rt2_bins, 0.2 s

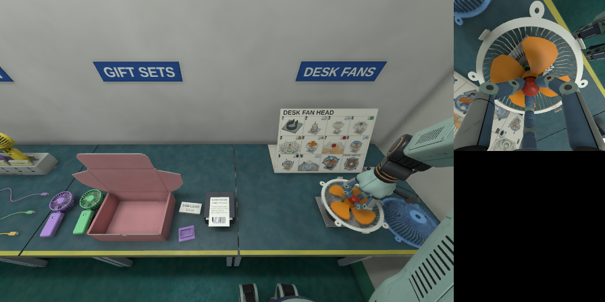R 330 -257 147, 0 0 -100, -30 95 0, 22, tips 0 -17 145, 18 9 146, -17 10 146. Base. Camera 53 210 708, 67 0 -74, 0 -100 0

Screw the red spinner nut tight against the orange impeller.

0 127 127 128 128 128 49 215 128 128 128 128 128 128 128 128 128 128 128 128
